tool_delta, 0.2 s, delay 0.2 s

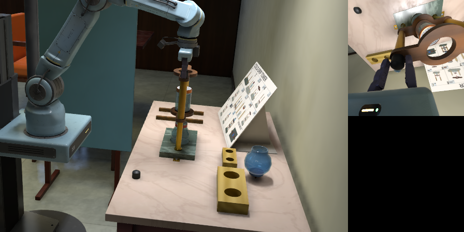R 67 387 1508, 0 100 0, 11 0 99, 36. Camera 702, 3 35 94, 100 -7 0

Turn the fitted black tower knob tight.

R512494500500500404500
